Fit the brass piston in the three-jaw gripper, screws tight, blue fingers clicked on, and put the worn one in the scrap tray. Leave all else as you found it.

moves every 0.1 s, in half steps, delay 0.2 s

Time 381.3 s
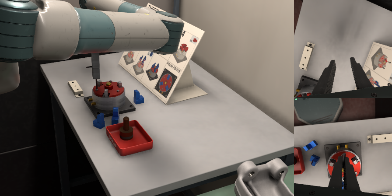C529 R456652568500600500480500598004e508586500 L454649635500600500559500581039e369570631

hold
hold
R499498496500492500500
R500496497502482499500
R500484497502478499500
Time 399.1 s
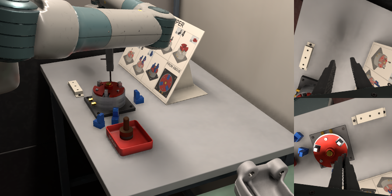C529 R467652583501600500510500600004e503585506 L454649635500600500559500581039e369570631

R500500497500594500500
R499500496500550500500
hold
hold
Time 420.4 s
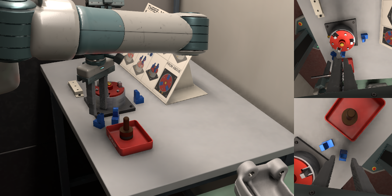C529 R460668536500600500442500419042e523581483 L465626584508590456585517550004e376564631

L475502548508400541500
L475500548509400540500
L474502546511398539500e488478501
L476502545510398537500e490472500
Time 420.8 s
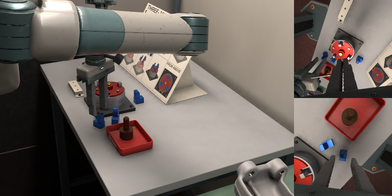C529 R460668537500600500442500418042e523581483 L461627593507593465534531589004e372559631

L476502545509396533500
L477502546510396527500
L477500546512396526500
L474502546512396526500
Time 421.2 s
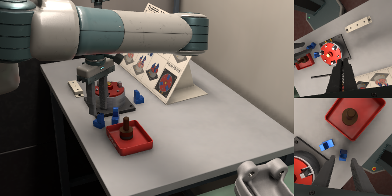C529 R460668536500600500442500418042e523582483 L456628602505597474468526591004e368555631

L474502546512394523500e490484500
L476502545511394519500e487482499
L477502546512394516500
L477500546512394513500
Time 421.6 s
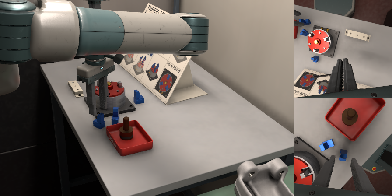C529 R460668537500600500442500418042e523581483 L453629610504598483421513560004e366553631

L477500546513394511500
L476500545514396509500
L477500536513410508500e494492499
L483500527509432506500e502488499
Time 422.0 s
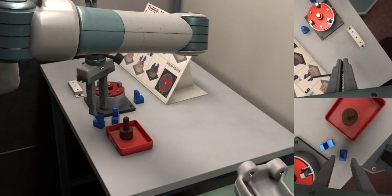C529 R460668537500600500442500418042e523581483 L449629619503600492400503500004e362551631

L489498515505456504500e504494499
L495498506
hold
hold
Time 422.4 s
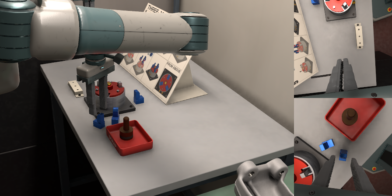C529 R460668537500600500442500418042e523581483 L445630625500600499411500454004e361550631

hold
R500512497
R500530497
R499550496
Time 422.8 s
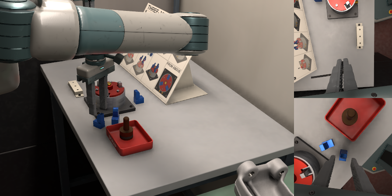C529 R460668537500600500442500418042e523582483 L445630625500600499412500452004e361550631

R499560496500502500500
R500554497
R500538497
R500518497
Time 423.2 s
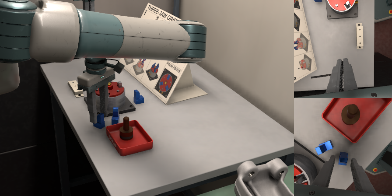C529 R460678536500600500442500419042e522588482 L445630625500600499412500452004e361550631

hold
hold
hold
R499498498500500500460
R499498498500500500460
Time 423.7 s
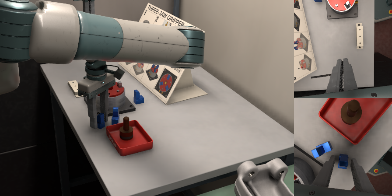C529 R461681536500600500442500419042e521590482 L445630625500600499412500452004e361550631

R499498498500500500462
hold
hold
hold
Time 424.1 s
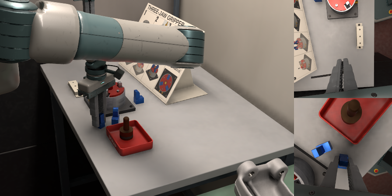C529 R461681537500600500442500419022e521590482 L445630625500600499412500452004e361550631

R500482497
R500462500
R499434513
R498418528
R497412557
R496416580
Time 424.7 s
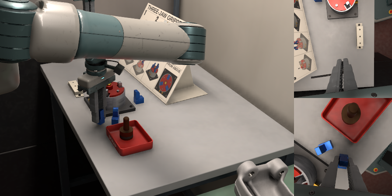C529 R461673538500600500441500419022e522584484 L445630625500600499412500452004e361550631

R493422596
R492424605
R493426606
R494428604
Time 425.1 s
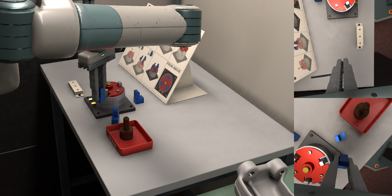C529 R460659553500600499442500419022e517575494 L445630625500600499412500452004e361550631

R495444595
R494468584
R496510560
R497544534
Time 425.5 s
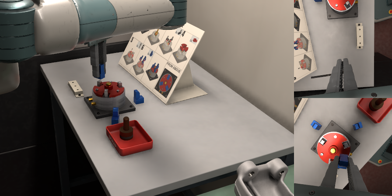C529 R459648571500600499442499419022e508569505 L445630625500600499412500452004e361550631

R501558512
R501550502
R500528497
hold
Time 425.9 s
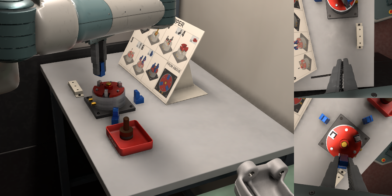C529 R458655578500600500441500419022e504574507 L445630625500600499412500452004e361550631

hold
hold
hold
hold
